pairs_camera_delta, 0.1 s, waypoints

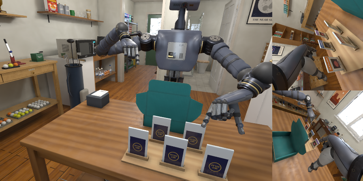R -15 -147 790, 5 99 16, 40 13 -91, 72, tips 15 -12 123, 15 105 124, 6 44 75, -10 40 66, -22 39 60. L 285 122 492, -17 98 -9, 97 15 -17, 70, tips 15 11 123, 16 -105 124, 6 -43 74, -10 -40 66, -22 -39 60. Base. Camera 477, 3 -94 -35

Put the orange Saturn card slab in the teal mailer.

R: position x=+0 y=+0 z=+0 rotation rx=+0.4 ry=+0.1 rz=-0.1 grip=-1 thumb thumb_x=+0 thumb_y=+0 thumb_z=+0 index index_x=+1 index_y=+0 index_z=+0 middle middle_x=+0 middle_y=+0 middle_z=+1 ring ring_x=+0 ring_y=+0 ring_z=+0 little little_x=+1 little_y=+0 little_z=+0 | L: position x=-7 y=+25 z=-16 rotation rx=-3.5 ry=+5.4 rz=+0.2 grip=-1 thumb thumb_x=+0 thumb_y=+0 thumb_z=+0 index index_x=+0 index_y=+0 index_z=+0 middle middle_x=+0 middle_y=+0 middle_z=+0 ring ring_x=+0 ring_y=+0 ring_z=-1 little little_x=+1 little_y=+0 little_z=+0 | base forward=+0 left=+0 turn_left=+0.0
